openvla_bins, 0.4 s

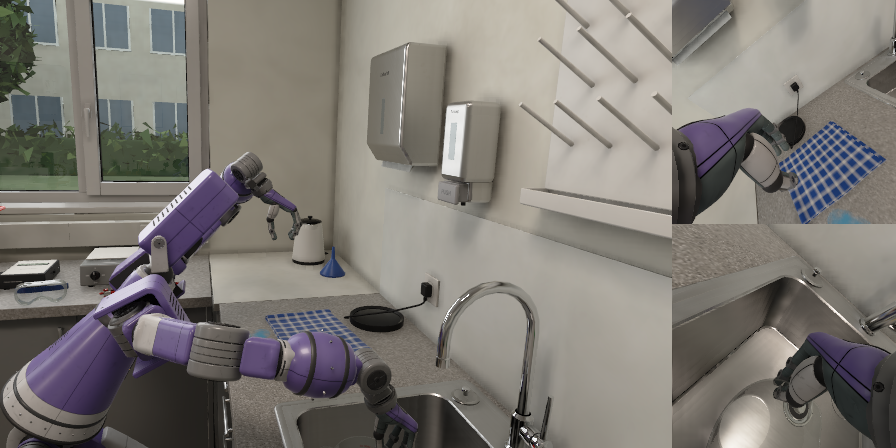R 106 486 979, -23 97 10, 88 16 44, 1, tips 15 35 125, 22 50 125, 5 52 125, -12 51 120. L -154 33 1365, -4 98 19, -96 2 -28, 36, tips 15 -21 125, 21 -72 126, 4 -72 125, -12 -73 122. Camera 1524, 4 -98 -19

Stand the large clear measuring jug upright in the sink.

128 128 128 128 128 128 44 128 119 128 127 138 127 128 136 128 128 137 129 128 128 128 128 128 128 94 128 128 128 128 128 128 128 128 128 128 128 128
